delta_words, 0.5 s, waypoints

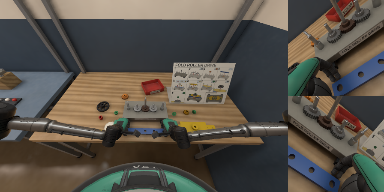R 124 583 234, -5 100 0, -1 -1 100, 36, tips 15 20 124, 24 72 126, 6 71 125, -10 43 56, -22 42 51. L -107 583 237, 4 100 0, -1 0 -100, 36, tips 14 -21 124, 23 -72 126, 6 -72 125, -10 -42 56, -22 -42 51. Base. Head 0 47. Camera 604, 0 75 66, 100 0 0

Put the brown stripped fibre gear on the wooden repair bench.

R right 82 up 101 away 52 ccw 18 tipright 2 open 9t500495500i500505500m500506500r500498509l501497508 L right 42 up 131 away 54 tipnear 3 cw 16 tipright 11 open 11t500506500i500494500m500494500r501502508l501502506 B500500500 E500499
